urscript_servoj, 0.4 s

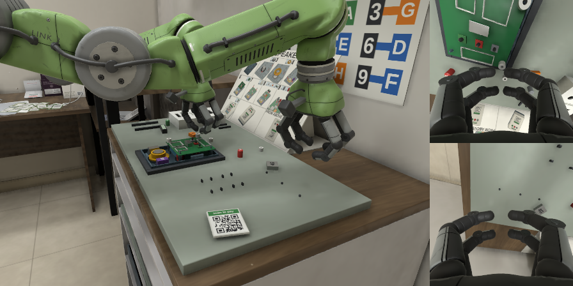R joints 13 26 34 50 142 125 16, 652 -306 965, 19 7 -98, -32 95 0, 21, tips 18 -18 131, 18 18 131, -18 18 131, -18 -18 130. L joints -26 3 50 57 129 126 88, 548 5 925, 19 4 -98, -31 95 -2, 12, tips 18 11 131, 18 -17 131, -18 -11 131, -18 11 131. Torso joints 757. Base. Camera 272 -703 1184, 37 85 -36, 92 -40 1
servoj([0.2350, 0.4523, 0.6018, 0.8717, 2.4855, 2.1847, 0.2741]) # right
rq_move(214) # right
set_thumb([0.018, -0.018, 0.131]) # right
set_index([0.018, 0.018, 0.131]) # right
set_middle([-0.018, 0.018, 0.131]) # right
set_ring([-0.018, -0.018, 0.130]) # right
servoj([-0.4517, 0.0520, 0.8661, 1.0030, 2.2430, 2.1984, 1.5281]) # left
rq_move(230) # left
set_thumb([0.018, 0.011, 0.131]) # left
set_index([0.018, -0.017, 0.131]) # left
set_middle([-0.018, -0.011, 0.131]) # left
set_ring([-0.018, 0.011, 0.131]) # left
set_torso([0.757])
set_base([0.000, 0.000, 0.0000])

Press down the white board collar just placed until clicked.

rq_move(213) # right
set_index([0.018, 0.019, 0.131]) # right
servoj([-0.4570, 0.0610, 0.8596, 0.9945, 2.2299, 2.1959, 1.5391]) # left
rq_move(255) # left
set_thumb([0.018, 0.006, 0.131]) # left
set_index([0.018, -0.009, 0.131]) # left
set_middle([-0.018, -0.004, 0.131]) # left
set_ring([-0.018, 0.004, 0.131]) # left
set_base([0.000, 0.000, 0.0004])
